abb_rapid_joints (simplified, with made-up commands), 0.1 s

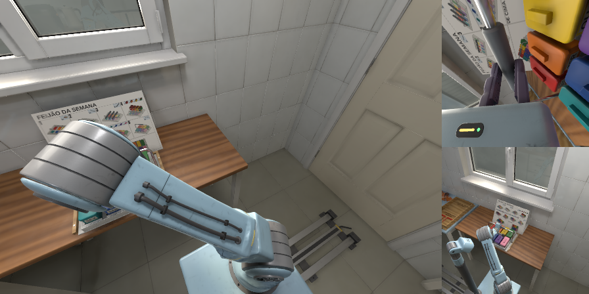R joints -60 38 -19 112 -129 43 56, 565 340 145, 91 1 -42, -42 0 -91, 21. Torso joints 472. Base. Camera 12 147 660, 61 -32 -72, -46 -89 0
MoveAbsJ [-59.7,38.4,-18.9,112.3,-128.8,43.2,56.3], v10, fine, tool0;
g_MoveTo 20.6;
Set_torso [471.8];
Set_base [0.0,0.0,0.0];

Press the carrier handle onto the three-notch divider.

MoveAbsJ [-64.5,41.1,-21.7,116.5,-137.8,54.9,63.6], v200, fine, tool0;
g_MoveTo 0.0;
Set_base [0.0,0.2,0.0];
